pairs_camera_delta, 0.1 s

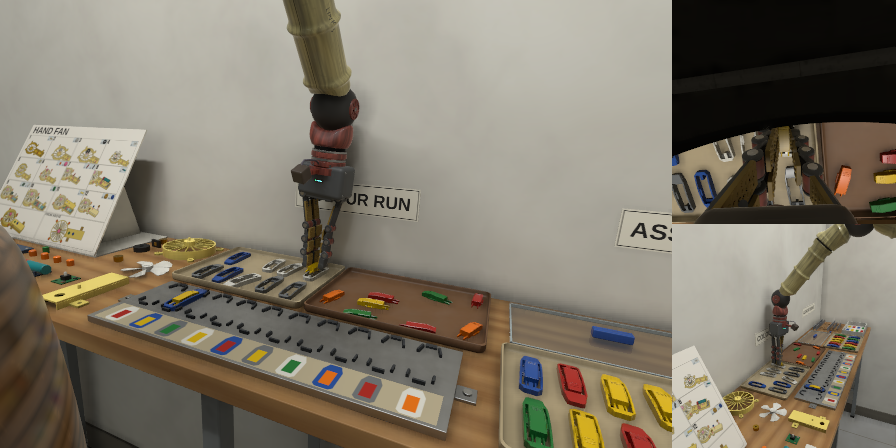R -36 63 731, -12 96 26, 87 23 -44, 13. Base. Camera 267, 4 -97 -22

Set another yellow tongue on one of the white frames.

position x=+0 y=+7 z=+1 rotation rx=+0.0 ry=+0.2 rz=+0.0 grip=-5
